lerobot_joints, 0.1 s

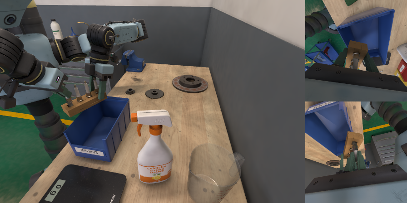R joints 127 -3 -121 74 -8 70 94, 364 131 230, -41 40 -82, -71 -71 1, 9. L joints 124 70 -107 130 114 -77 -16, 333 232 180, 9 -30 -95, 96 27 0, 49. Torso joints 274. Camera 866 133 489, -68 46 -57, 56 83 0
{"right_j1.pos": 127.1, "right_j2.pos": -2.9, "right_j3.pos": -120.6, "right_j4.pos": 73.8, "right_j5.pos": -7.9, "right_j6.pos": 70.0, "right_j7.pos": 94.5, "right_grip.pos": 8, "left_j1.pos": 124.3, "left_j2.pos": 70.2, "left_j3.pos": -106.7, "left_j4.pos": 129.6, "left_j5.pos": 113.6, "left_j6.pos": -77.4, "left_j7.pos": -16.1, "left_grip.pos": 45, "t1.pos": 274.5}

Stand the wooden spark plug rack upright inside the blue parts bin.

{"right_j1.pos": 126.8, "right_j2.pos": -2.8, "right_j3.pos": -120.7, "right_j4.pos": 74.6, "right_j5.pos": -8.1, "right_j6.pos": 69.2, "right_j7.pos": 94.3, "right_grip.pos": 0, "left_j1.pos": 124.3, "left_j2.pos": 70.3, "left_j3.pos": -106.6, "left_j4.pos": 129.6, "left_j5.pos": 113.8, "left_j6.pos": -77.3, "left_j7.pos": -16.1, "left_grip.pos": 36, "t1.pos": 274.5}
